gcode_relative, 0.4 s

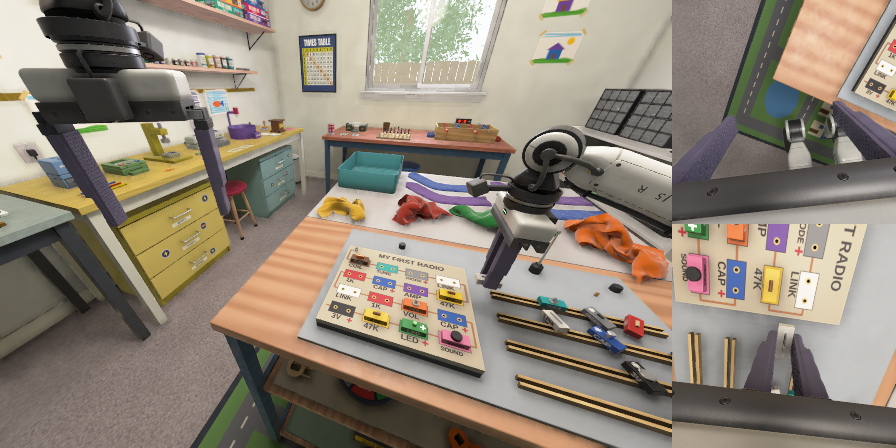R 412 -404 91, -1 0 -100, 85 -53 -1, 19. L 486 147 277, 0 0 -100, 0 -100 0, 128. Base. Camera 157 -20 430, 83 -19 -53, -22 -97 0

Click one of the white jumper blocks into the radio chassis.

T1 G91 G1 X46.9 Y36.8 Z-3.6 A0.0 B0.0 C0.0 S0.1
